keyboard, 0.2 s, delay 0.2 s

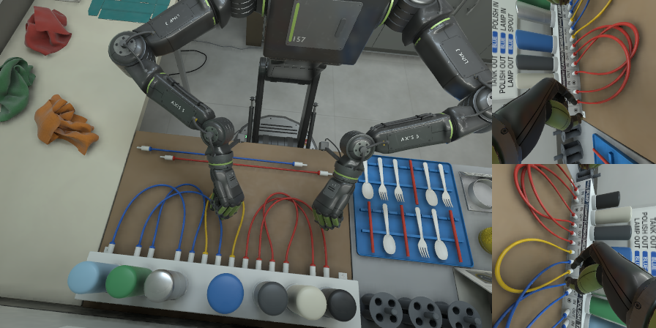R -51 717 172, -44 78 -45, 72 1 -69, 9, tips 15 30 124, 15 65 126, 6 43 74, -10 40 66, -22 39 59. L 253 717 144, 35 78 -52, 84 -1 55, 10, tips 15 -29 124, 15 -65 125, 7 -43 74, -9 -40 66, -22 -39 59. Base. Camera 810, 3 92 40, 100 -3 0

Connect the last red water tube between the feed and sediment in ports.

R> a28 f4 w30 e11 L> d2 f4 w28 q11 x1
